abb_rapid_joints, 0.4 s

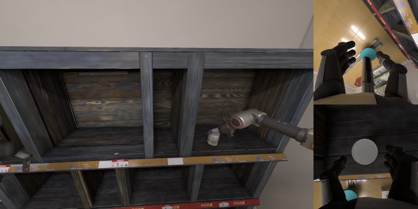R joints 82 99 -82 92 -101 53 -70, 511 -698 106, 57 -24 -78, -39 -92 0, 95, tips 0 -57 145, 23 55 147, 0 55 147, -23 55 147. L joints 100 45 -93 68 -85 97 -50, 640 344 155, 0 0 -100, 30 -95 0, 51, tips 0 35 145, 23 -34 147, 0 -33 147, -23 -33 147. Torso joints 900. Base. Head -26 20. Camera 135 -41 550, 85 -41 -35, -43 -90 0
T_ROB_R: MoveAbsJ [82.0,98.7,-82.4,91.8,-101.3,52.9,-69.6], vmax, fine, tool0;
T_ROB_R: g_MoveTo 94.9;
T_ROB_R: Set_thumb [0.0,-57.5,145.4];
T_ROB_R: Set_index [23.0,55.3,146.8];
T_ROB_R: Set_middle [0.0,55.1,146.9];
T_ROB_R: Set_ring [-23.0,55.5,146.9];
T_ROB_L: MoveAbsJ [100.3,45.2,-93.1,68.0,-84.8,96.5,-49.5], vmax, fine, tool0;
T_ROB_L: g_MoveTo 50.6;
T_ROB_L: Set_thumb [0.0,35.2,145.0];
T_ROB_L: Set_index [23.0,-33.7,146.7];
T_ROB_L: Set_middle [0.0,-33.1,146.7];
T_ROB_L: Set_ring [-23.0,-33.1,146.5];
Set_torso [899.6];
Set_base [0.0,0.0,0.0];
Set_head [-25.8,20.2];

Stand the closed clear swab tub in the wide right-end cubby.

T_ROB_R: MoveAbsJ [85.4,109.4,-80.6,105.4,-100.9,58.3,-67.4], vmax, fine, tool0;
T_ROB_R: g_MoveTo 95.7;
T_ROB_R: Set_thumb [0.0,-58.2,145.3];
T_ROB_R: Set_index [23.0,55.6,146.7];
T_ROB_R: Set_middle [0.0,55.6,146.9];
T_ROB_R: Set_ring [-23.0,55.9,146.9];
T_ROB_L: MoveAbsJ [100.4,45.2,-93.0,68.1,-84.8,96.5,-49.5], vmax, fine, tool0;
T_ROB_L: g_MoveTo 49.9;
T_ROB_L: Set_index [23.0,-33.8,146.7];
T_ROB_L: Set_middle [0.0,-33.4,146.7];
T_ROB_L: Set_ring [-23.0,-33.6,146.8];
Set_base [0.1,0.0,0.0];
Set_head [-25.7,20.1];
